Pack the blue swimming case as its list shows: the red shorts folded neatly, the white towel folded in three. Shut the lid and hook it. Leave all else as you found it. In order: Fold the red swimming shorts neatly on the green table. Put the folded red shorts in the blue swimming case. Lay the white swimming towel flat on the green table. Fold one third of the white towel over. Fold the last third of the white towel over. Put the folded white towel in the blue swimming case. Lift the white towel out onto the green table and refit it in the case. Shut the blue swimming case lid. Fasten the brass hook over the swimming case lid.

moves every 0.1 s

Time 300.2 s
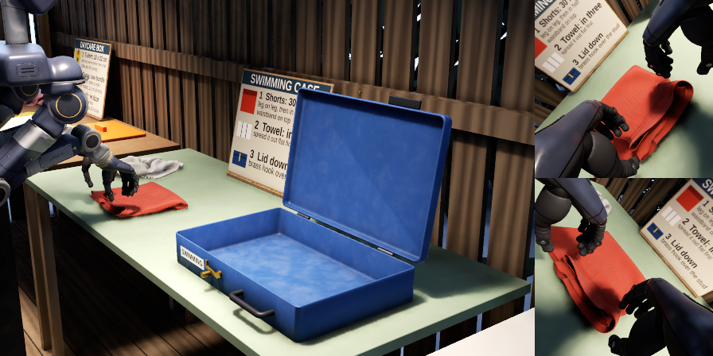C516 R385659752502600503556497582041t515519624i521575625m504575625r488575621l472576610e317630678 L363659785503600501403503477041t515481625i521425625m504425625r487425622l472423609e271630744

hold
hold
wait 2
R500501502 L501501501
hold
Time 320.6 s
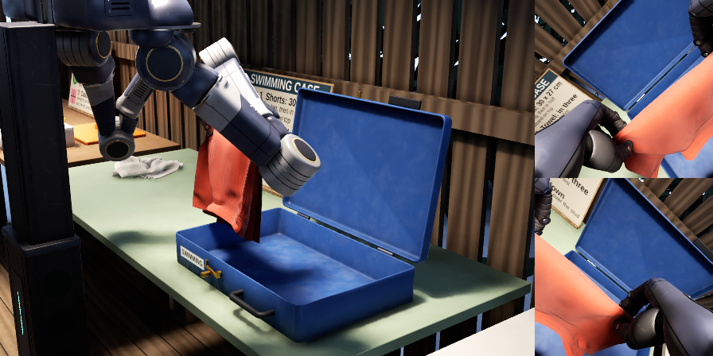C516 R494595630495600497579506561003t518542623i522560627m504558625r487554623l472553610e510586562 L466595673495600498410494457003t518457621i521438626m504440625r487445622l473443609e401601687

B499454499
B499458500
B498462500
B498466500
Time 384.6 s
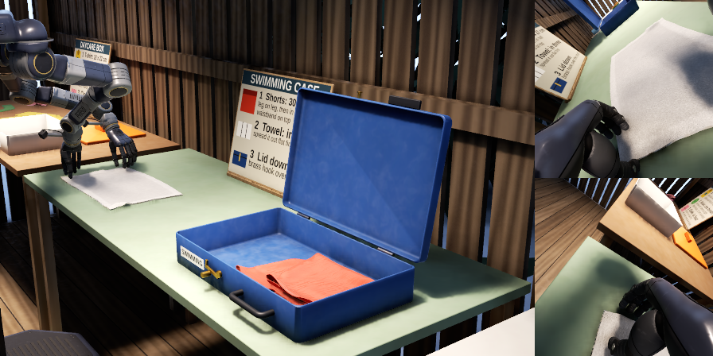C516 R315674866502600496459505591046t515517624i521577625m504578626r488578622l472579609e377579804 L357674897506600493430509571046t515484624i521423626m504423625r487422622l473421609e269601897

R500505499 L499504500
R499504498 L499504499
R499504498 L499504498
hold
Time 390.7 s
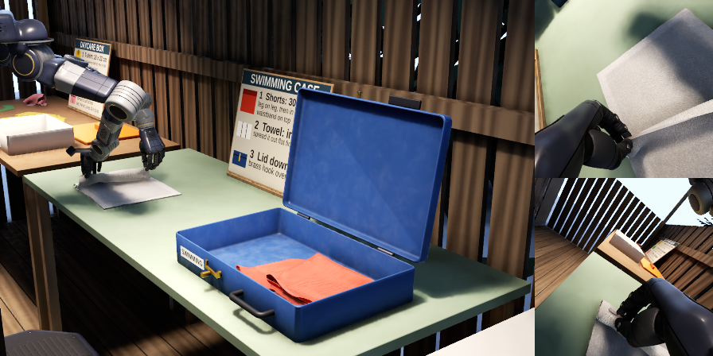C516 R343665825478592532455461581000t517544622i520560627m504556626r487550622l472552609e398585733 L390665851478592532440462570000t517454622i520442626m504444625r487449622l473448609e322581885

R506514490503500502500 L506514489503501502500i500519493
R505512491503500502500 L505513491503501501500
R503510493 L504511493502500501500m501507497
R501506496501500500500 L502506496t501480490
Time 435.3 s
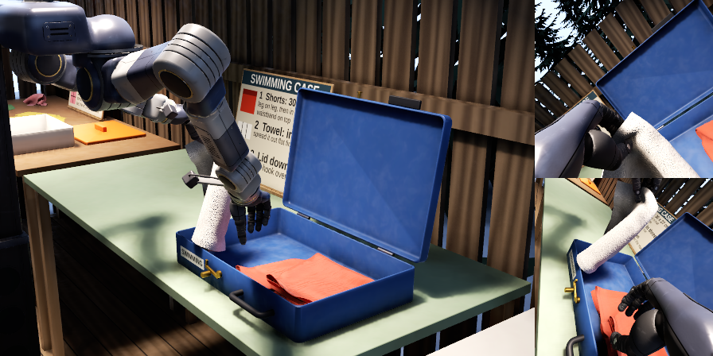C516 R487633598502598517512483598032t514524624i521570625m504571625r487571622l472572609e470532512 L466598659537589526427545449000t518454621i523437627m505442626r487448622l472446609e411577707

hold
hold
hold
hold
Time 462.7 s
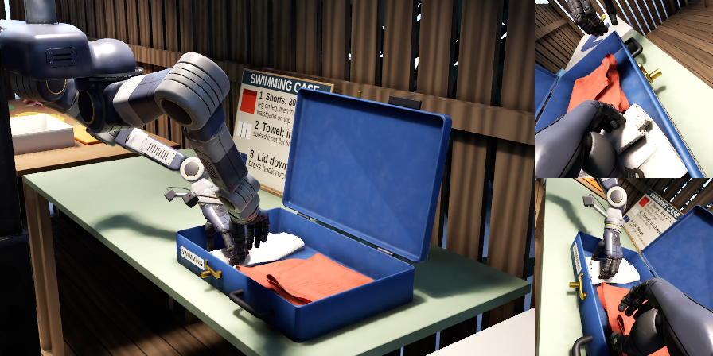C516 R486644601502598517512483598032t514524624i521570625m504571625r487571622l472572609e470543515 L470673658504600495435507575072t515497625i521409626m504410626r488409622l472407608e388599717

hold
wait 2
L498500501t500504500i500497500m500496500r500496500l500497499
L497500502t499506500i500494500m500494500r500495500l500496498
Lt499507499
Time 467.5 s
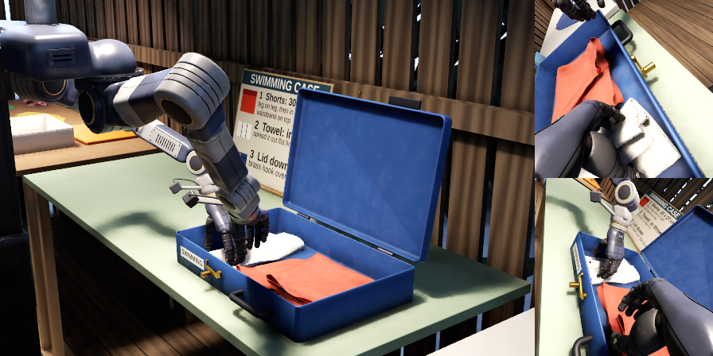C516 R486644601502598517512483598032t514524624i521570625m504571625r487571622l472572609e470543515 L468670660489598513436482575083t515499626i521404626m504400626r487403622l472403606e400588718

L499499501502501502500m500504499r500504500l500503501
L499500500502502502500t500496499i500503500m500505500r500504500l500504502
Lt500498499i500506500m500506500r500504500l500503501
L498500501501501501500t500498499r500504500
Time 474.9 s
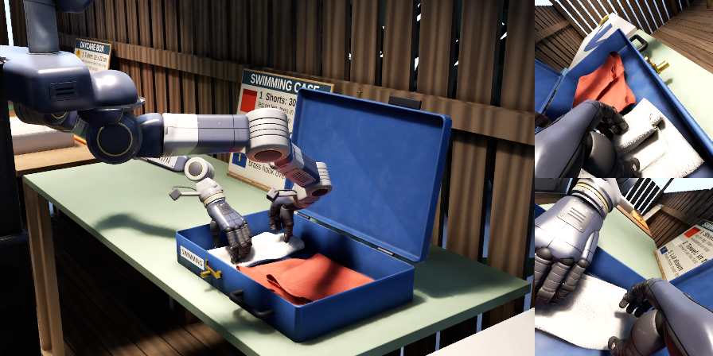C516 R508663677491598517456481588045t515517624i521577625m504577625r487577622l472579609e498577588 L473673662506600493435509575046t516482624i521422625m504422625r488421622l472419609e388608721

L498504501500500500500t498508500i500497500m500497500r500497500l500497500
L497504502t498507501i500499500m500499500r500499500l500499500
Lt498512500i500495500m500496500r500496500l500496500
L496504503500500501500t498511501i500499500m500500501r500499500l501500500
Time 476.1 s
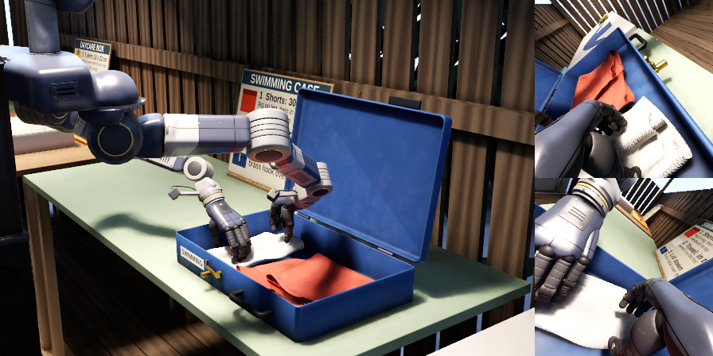C516 R508663677491598517456481588045t515517624i521577625m504577625r487577622l472579609e498577588 L472673663505600494434508575062t514492625i521416625m504415626r487416622l472415610e387607721

Lt502486499i500508499m500504499
Lt502481498i499510499m500505499
Li500509499m500506499r500504500l500504500
Lt502488499m500506500r500506500l500506500
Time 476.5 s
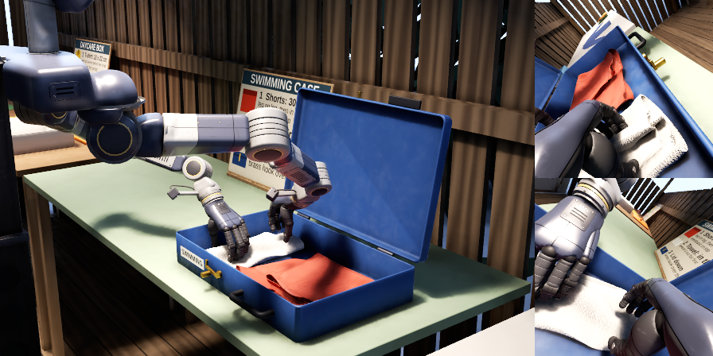C516 R508663677491598517455481588045t515517624i521577625m504577625r487577622l472579609e498577589 L471673664505600495434507575044t514483624i521426625m504421625r487421622l472420609e386607722

Lt501491499i500504500m500506500r500508500l500507500
Lt501495499r500507500l500506500
Lt501496500i500501500m500503500l500504500
Lt501496500r500503500l500503500
Lt501497500i500499500
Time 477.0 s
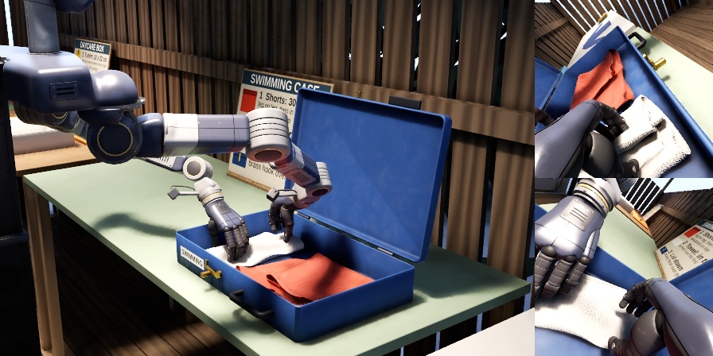C516 R508663677491598517456481588045t515517624i521577625m504577625r487577622l472579609e498577588 L471673664505600495434507575042t514484624i521428625m504425625r487429622l472428609e387607722

L499503499t501499500i500496501m500498500r500498500l500497501
L498503500500500501500t501500500i500495501r500495500l500494500
L497502500t500509501i500486501m500488501r500484500l500484500
L497502500t500503501i500495500m500496501r500493500l501491499
Lt501513500i500489499m500489500r500488500l501489499
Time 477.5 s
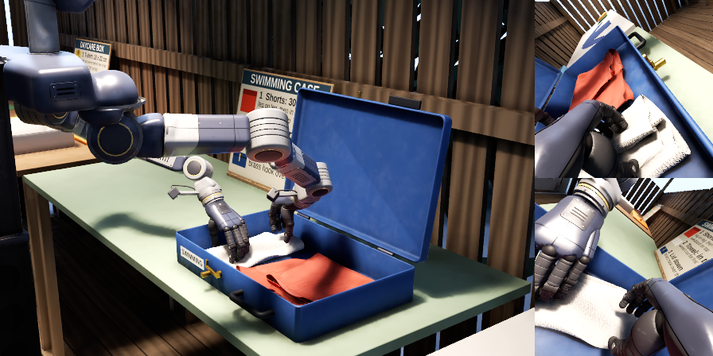C516 R508663677491598517456481588045t515517624i521577625m504577625r487577622l472579609e498577588 L471673664504600495434507575051t514483624i521417626m504418626r487418622l472415610e387607722

L497502502t501510501i500499500m500497500r500499499l500500499
L496502502t502520499i500491500m500487499r500491499l500495499
L496502503t502515500i500501500m500498500r500500499l500501500
Lt502524498i500493500m500493500r500492500l500492498
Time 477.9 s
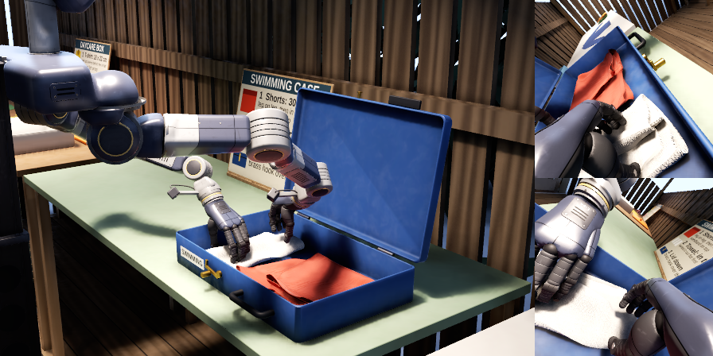C516 R508663677491598517456481588045t515517624i521577625m504577625r487577622l472579609e498577588 L471673664504600495434507575064t514489624i521412626m504409625r487412621l473411609e386607722

L496503503501500501500t502522498i500497500m500499500r500496500l500496499
Lt502529496i500490500m500492500r500490500l500491497
L496501502i500496500m500497500r500496500l500497499
Lt501514496i500493500m500493500r500493500l500494497
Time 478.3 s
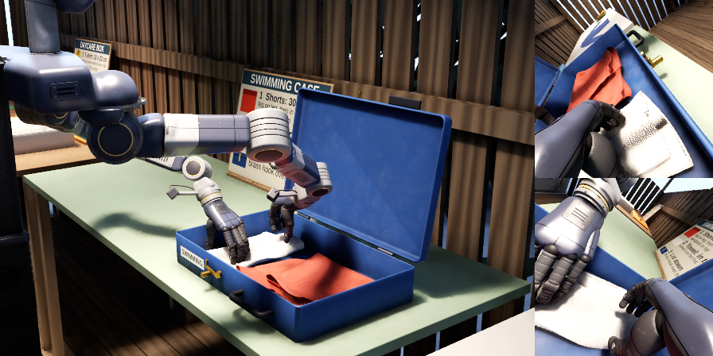C516 R508663677491598517456481588045t515517624i521577625m504577625r487577622l472579609e498577588 L470674666503600496434505575096t516516622i521404626m504404625r487404621l472404607e385607722

L498499501t499498501i500495500m500494500r500495500
L498499501t499490503
L498499501t499488504m500498500
Lt499492503
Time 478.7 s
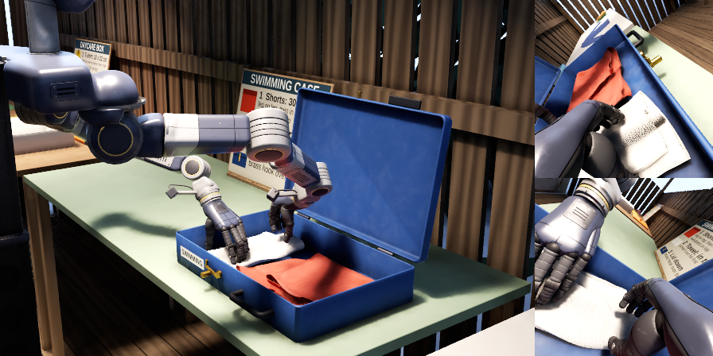C516 R508663677491598517456481588045t515517624i521577625m504577625r487577622l472579609e498577588 L469674666503600495434506575096t516511623i521399626m504398625r487399621l473402606e384607722

Lm500501500
hold
Lm501500500r500501500l499499499
Lt500495501i500503500m500501500r500505500l499502501
L499498499t500492502i500504501m500502500
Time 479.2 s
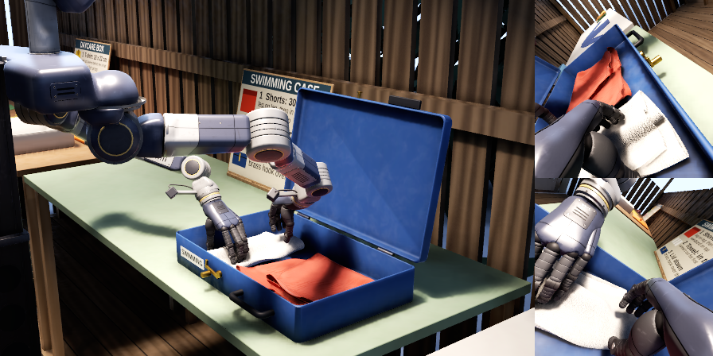C516 R508663677491598517456481588045t515517624i521577625m504577625r487577622l472579609e498577588 L469674666503600495434506575092t515507625i521400626m504399625r487401621l473404606e384607722

L499496499t500491502i500505501m500503500r500504500e503494502
L499494500t500483502i500509501m500506500r500502500e504494502
L499494499500501500500t501473500i499514501m500508500e503496501
L499494499t501473499i499514501m500508500r500501500l500499500e502498500
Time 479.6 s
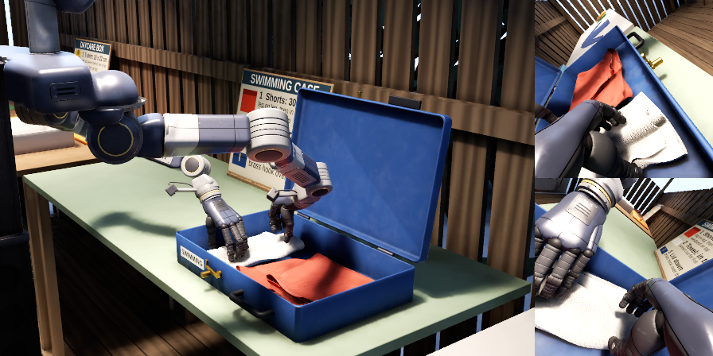C516 R508663677491598517456481588045t515517624i521577625m504577625r487577622l472579609e498577588 L469672666503600496435505576066t515489627i521411627m504405625r487405621l472405607e385605723

L499493499t500515497i500494498m500502500r500503500l500503501e502499500
L499493499t499516498i501498498m500508500r500511500l500511502
L500493499500501500500t499508498i501501498m500512500r500513500l500509502
L500493499t500497499i500509500m500512500r500512500l500508501
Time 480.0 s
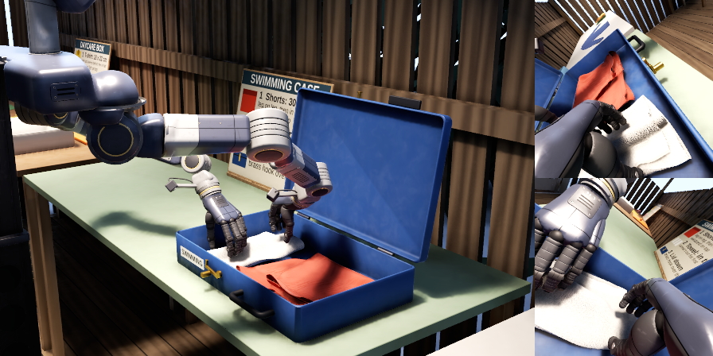C516 R508663677491598517456481588045t515517624i521577625m504577625r487577622l472579609e498577588 L469669666503600495435505576065t515494625i521413625m504414625r487414621l472414609e385604724

L500494498t500492499i500505500m500505500r500505500l500505500
L499494498500501499500t500497500i500505500m500503500r500504500
L499496498t500497500i500504500
Lt500498500i500502500
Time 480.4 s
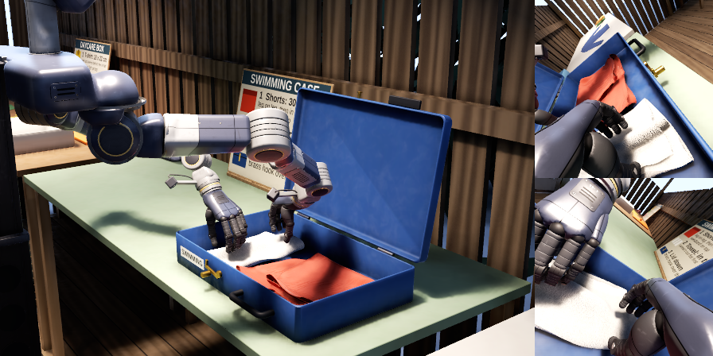C516 R508663677491598517456481588045t515517624i521577625m504577625r487577622l472579609e498577588 L470667665504600495436506577051t515487625i521420626m504421625r487421621l472419609e385603724

Rm500501500 Lt501485498i500508499m500504499r500499500l500499500
R495499501499499499500t500494500i500505500m500506500r500506500l501505500 L499500499t500499500i500499500m500499500r500499500
R489500503498498499500 L500500497500501500500
R484500505496498498500 L501500494i500496500
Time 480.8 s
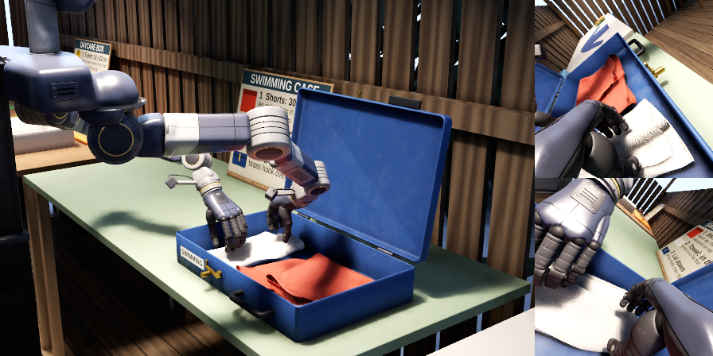C516 R506663678492598515454483587053t515513624i521581625m504581625r487582622l473583609e498576589 L470667665504600495437506577046t515482624i521422626m504422625r487420621l472418609e386603724

R482501506496497497500r500501500l500502500 L501500494500501499500
R482502506496497497500 L501500494500502499500
R483504504496497498500e498501509 L500500494e503502498
R486506503497497499500e498506507 L500502496e502503498
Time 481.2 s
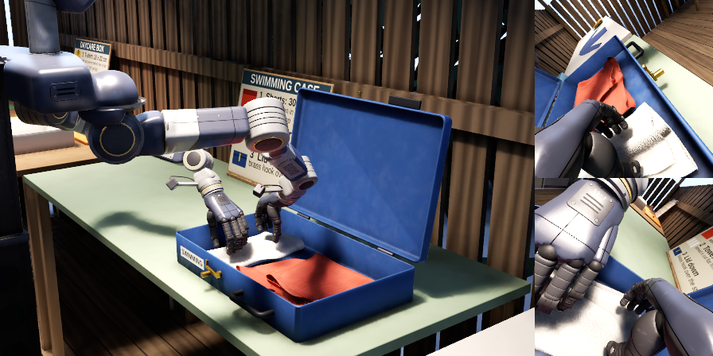C516 R499664680495600509450490586056t515511624i521582625m504582625r487583622l473585609e497574594 L470667663504600495439506579049t515485625i521421625m504421625r487420621l472418609e387604723

R490508501498497499500e498507506 L500504498499500500500e501504498
R493511500 L500507498e500505497
R494514500499498499500 L499511498e499507496
R496515499 L498512498500500499500e499508496
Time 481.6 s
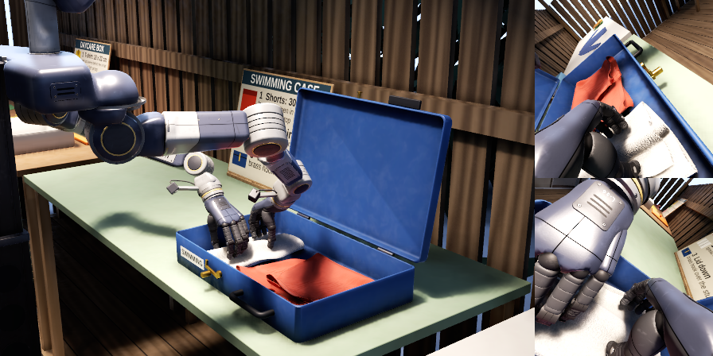C516 R496669680496600506447493584056t515511624i521582625m504582625r487583622l473585609e496577596 L471670662504600494439507579050t515485625i521421625m504421625r487420621l472418609e387606722

R497515499500499500500 L498511499e498507497
R499510499 L498507500e499505498
Le500503498
R499503499 L499504500t501501500
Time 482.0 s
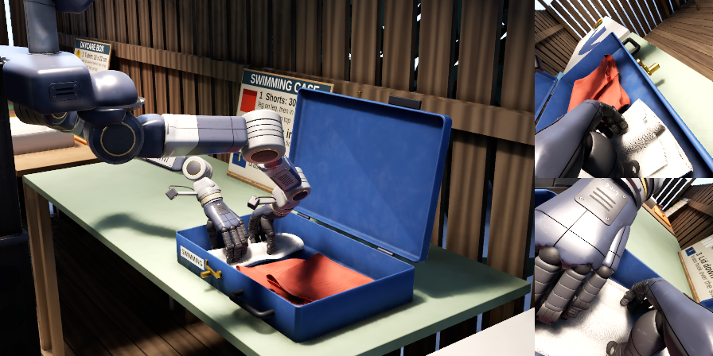C516 R496673680496600506446493584056t515511624i521582625m504582625r487583622l473585609e496580597 L470673662505600495439507579049t514485624i521421625m504421625r487420621l472418609e387607721

Ri500501500
Rr500501500 Lt501502500
Rt500497500i500504500m500503500r500503500l500502500 Lt501505500i500497500m500497500r500497500l500497500
Rt500498500i500503500m500502500r500501500l500501500 Lt501503500i500499500m500499500r500499500l500499500
R499503498500499500500t500495500i500506500m500505500r500503500l500503500 L498503501t502508500i500496500m500496500r500495500l501497500
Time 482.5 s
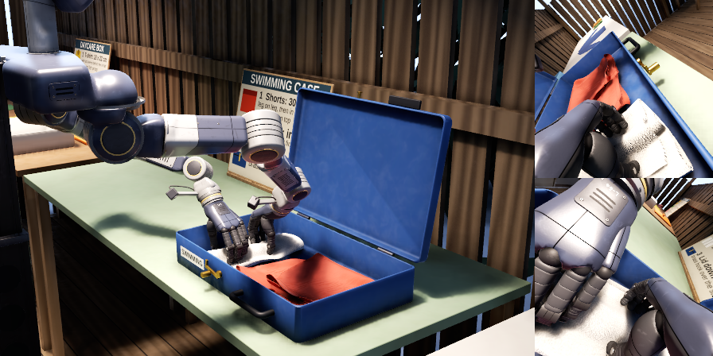C516 R496673680496600506446493584057t515511624i521584625m504583625r487584622l473587609e496580597 L470673662505600495438507579051t514486624i521419625m504419625r487419621l472417609e387607721

R500503498t500497501i500503501m500503501r501500500l500501500 Lt502506500i500499500m500499500r500499500l500499500
Rt500492501i500506500m500507501r500503500l500503500 Lt502512500i500495500m500495500r500495500l500495500
R500502498t500493501i500503500m500503501r500501500l500501500 L497503501t501509501i500501500m500501500r500501500l500499500
Rt500488500i500506499m500507500r500504500l500503499 L497503502t502516500i500495500m500495500r500496500l500497500
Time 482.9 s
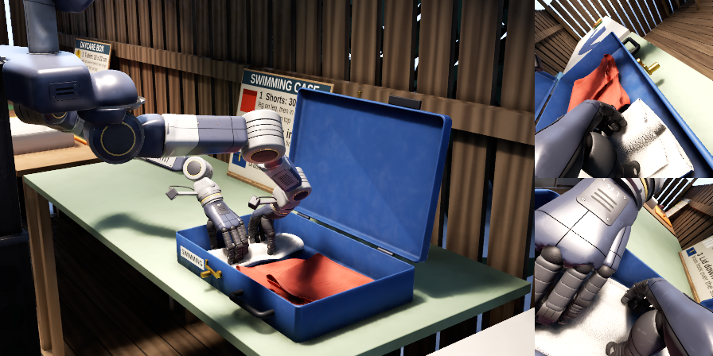C516 R496673680496600506446493584062t515510625i521587626m504587626r488586622l472589609e496580597 L470673662505600495439507579055t515486624i521416625m504416625r487416621l472413609e387607721

R500503498499500500500t500490499i500505499r500503500 L497503503500500501500t502513501i500501500m500501500r500501500l501500500
R500503498t500489499i500506500m500507500r500504500l500502499 Lt502520499i500495500m500495500r500495500l500496499
R500502497t500488499i500505500m500506500r500503500l500504499 L497504502t502516499i500499500m500499500r500499500l500499500
R500502497t501489499 L496504502t502520498i500494500m500494500r500494500l500498500
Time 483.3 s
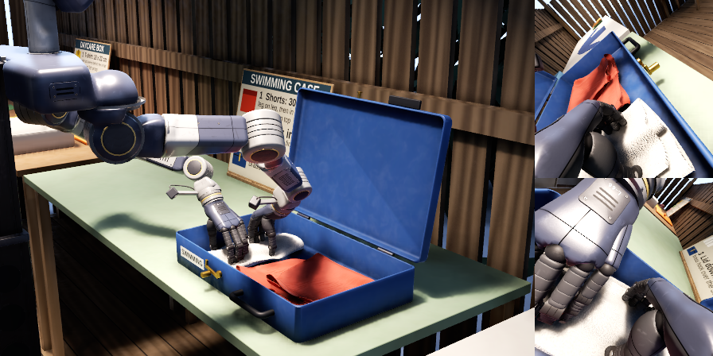C516 R496673680496600505446494584074t514504625i521594625m504592625r488590622l473589609e496580597 L470673662504600495439507579065t515493624i521413625m504413625r487413622l472410609e387607721

Rt501488498m500505499r500503500l499505498 L496504503i500498500m500498500r500498500
R500502498t501495499i500501500m500502500r500499500l500499500 Lt502519497i500495500m500495500r500495500l500496499
R500502498t501506500i500496500m500498500r500497500 L497503503500500500500
R500502497t501514501i500492501m500495501l500497501 L496503503t501514497i500496500m500496500r500496500l500496498
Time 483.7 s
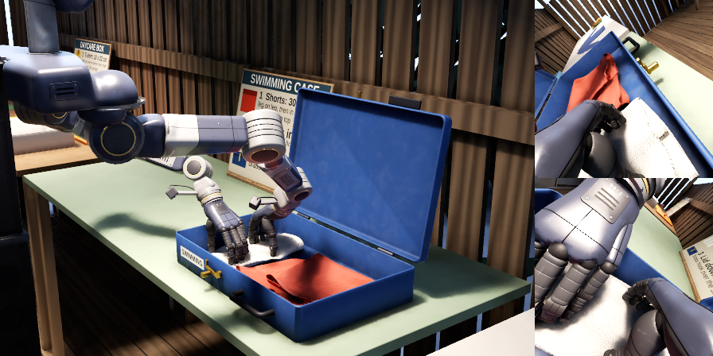C516 R496673679496600505446494584078t515501624i521594625m504595625r488590622l473591608e496580597 L470673663504600495439506579081t516504624i521409625m504409625r487408622l472407608e387607721

R500502497500500499500t501514501i500492501m500494500 L496503503500500500500
Rt501510500r500498500l500498501 Lt500507499
Rt500505500i500498500r500498500 Lt500499501i500501500m500501500r500503500l500502501
Rt500502500r500497500l500498500 Lt499486503i500504501m500502500r500506500l500505502
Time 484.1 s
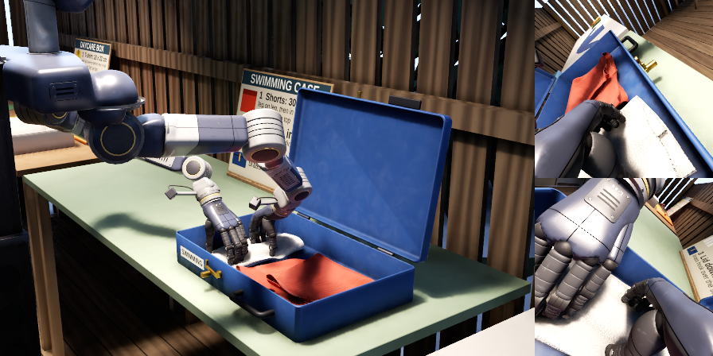C516 R497673679497600505446494584068t515507625i521589626m504591625r488588622l473589609e496579596 L469674663504600496439506579089t516511623i521407625m504407625r487407622l472406607e386607722

Rr500497500l500497500 L499501500500500500500t499478503i500508501m500504500
Rt500501500 Lt500470502i499512501m500506500
R500502499t501500500i500500499
Ri500501500 Lt500479500i500505499r500502500l500501500
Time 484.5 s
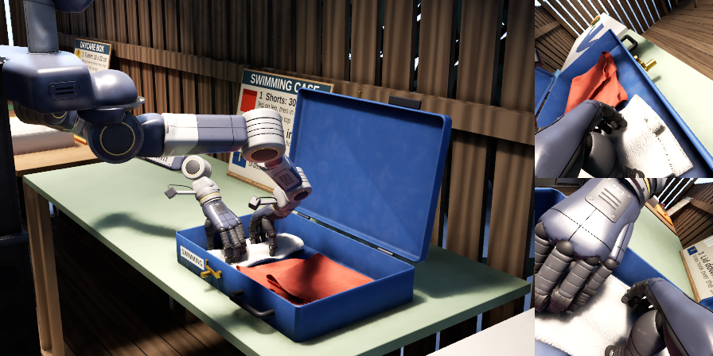C516 R496673679497600505446494584069t515506625i521589626m504590625r488585622l473586609e496580596 L469673664503600496438505579066t515496625i520417627m504412625r487412622l472410609e386607722

Rr500499500 Lt500487499m500502499r500504500l500503500
Rt500501500r500498500l500499500 Lt500492499m500503499r500506500l500506500
Li500501500m500504500r500507500l500507500
Lt500494500i500502500r500506500l500506500
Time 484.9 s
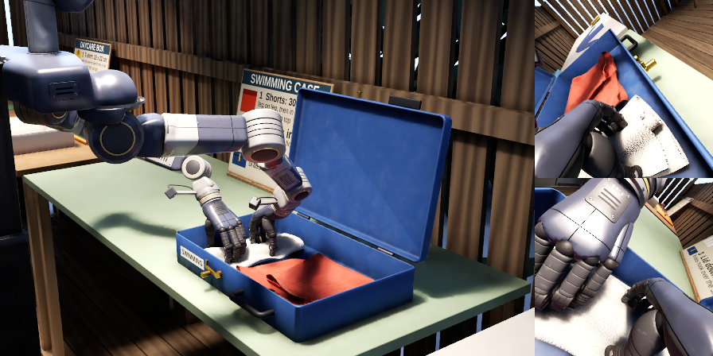C516 R496673679497600505445494584069t515506625i521589626m504590625r488584622l473586609e496580596 L469673664503600496439505579060t515492625i521419625m504416625r487418622l473417609e386607722

Lt500495500m500503501r500505500l500504500
Rt500499500 Lt500495500i500501500m500502500
Lt500496500r500502500l500502500
Lt500496500r500502500
Lt500496500
Lt500497500i500499500
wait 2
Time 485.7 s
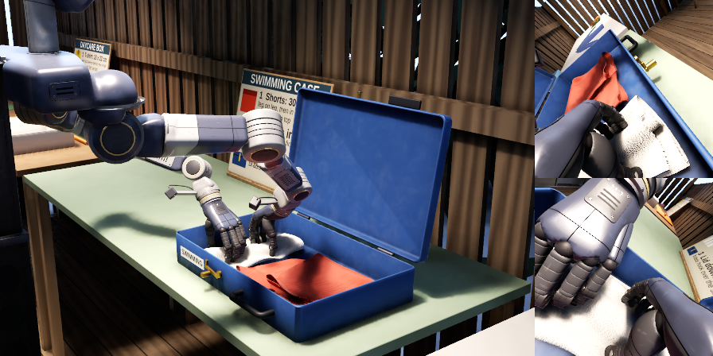C516 R496673679497600505445494584069t515506625i521589626m504590625r488584622l473585609e496580596 L469673664504600496439505579060t515494624i521419625m504419625r487423622l472422609e386607722

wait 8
R500494498499500500500 L500494499
R500486498 L500486499500500501500t500497500
R501480498499500499500 L499480499501500501500e504486506
R501476498t500496500i500503500m500504501r500510500l500507499 L498478499t500501500i500494500m500495500r500490500l500493501e503484507
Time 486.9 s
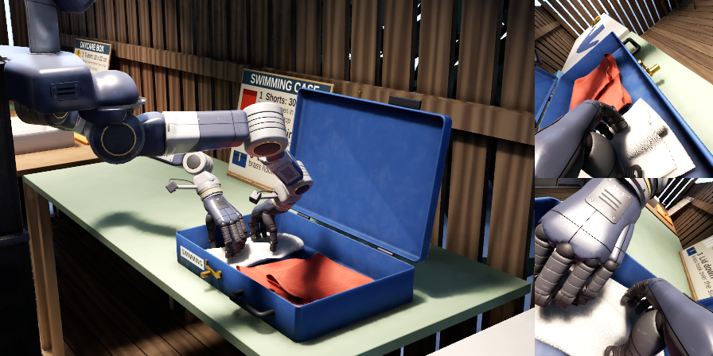C516 R497668679498600504445496584069t515505625i521589626m504589625r488584622l473585609e497575596 L469668664503600497439504579057t515491624i521419625m504419625r487424622l472422609e387604723

R502475497499501499500 L497477500501500501500t500509500i500487500m500488500r500485500l500484498
R505475496498502499500t500496500m500503500e502488494 L497477500501499501500r500485500
R509476494498503500500l500503499e501487491 L497478500501499501500r500491500
R513477492499504500500e501486491 L496480501501498501500
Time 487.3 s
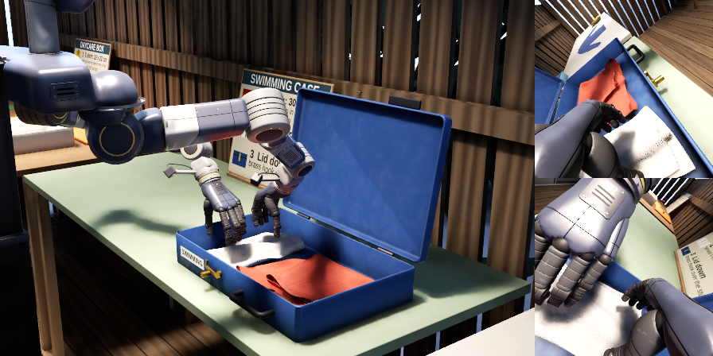C516 R500658677499600502448498585076t515501625i521592626m504592625r488593622l472593608e497567592 L468659664501600498438502578077t515499624i521407626m504407625r487408622l472406607e387597726

R516479490499506499500 L494482501501498501500l500499500
R516482490499506499500 L493485501501498501500
R515486491499506500500 L493488501501498500500
R513488492499505500500 L494490501501498500500
